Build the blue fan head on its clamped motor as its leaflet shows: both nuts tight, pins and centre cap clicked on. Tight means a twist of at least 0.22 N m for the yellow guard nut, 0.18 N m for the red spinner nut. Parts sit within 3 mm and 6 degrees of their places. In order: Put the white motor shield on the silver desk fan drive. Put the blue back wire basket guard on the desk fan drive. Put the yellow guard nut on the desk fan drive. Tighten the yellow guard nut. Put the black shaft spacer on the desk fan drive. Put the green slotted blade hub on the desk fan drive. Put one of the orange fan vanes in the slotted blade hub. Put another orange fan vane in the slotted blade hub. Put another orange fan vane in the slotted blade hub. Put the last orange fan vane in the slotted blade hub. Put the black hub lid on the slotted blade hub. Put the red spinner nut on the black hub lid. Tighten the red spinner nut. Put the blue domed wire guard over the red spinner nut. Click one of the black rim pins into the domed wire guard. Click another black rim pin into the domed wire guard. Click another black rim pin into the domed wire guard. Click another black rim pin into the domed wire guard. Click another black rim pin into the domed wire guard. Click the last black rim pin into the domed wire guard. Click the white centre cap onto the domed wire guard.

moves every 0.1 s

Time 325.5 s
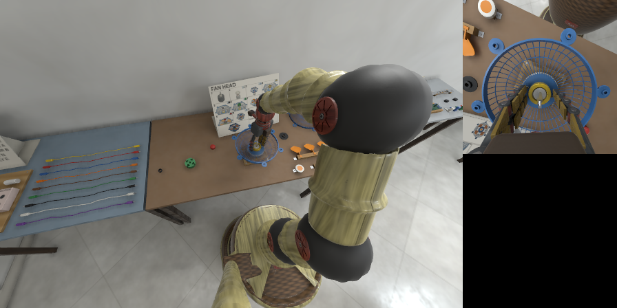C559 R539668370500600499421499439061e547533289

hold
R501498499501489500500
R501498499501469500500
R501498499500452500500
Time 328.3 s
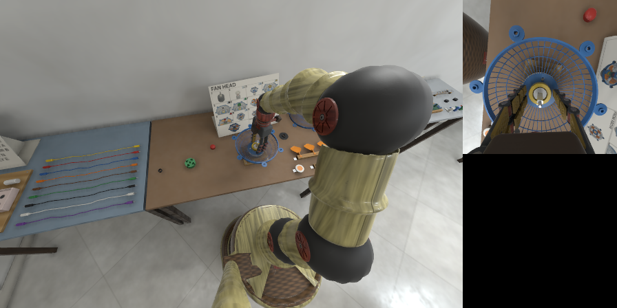C559 R539668369500600499455500590061e547533288

hold
R501499499500501500460
R501499499500501500460
R500499500500500500460
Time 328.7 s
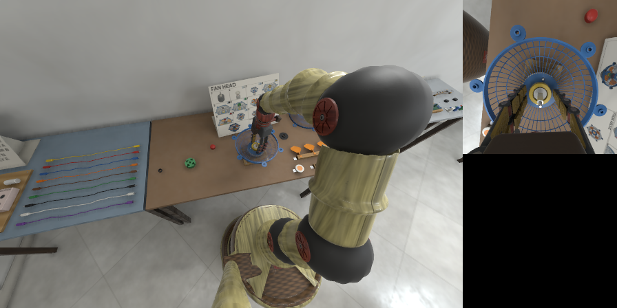C559 R540668370500600500455500589060e547533288

hold
R501498499500500500460
R501498499500500500490
R501498499500500500490
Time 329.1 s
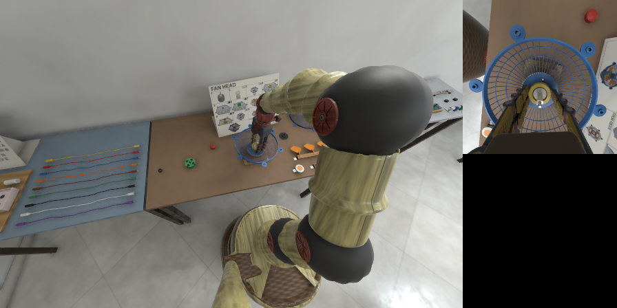C559 R540668370500600500455500589050e547533288

R501498499500500500490
R501498499500511500500
R501498499500531500500
R501498499500548500500
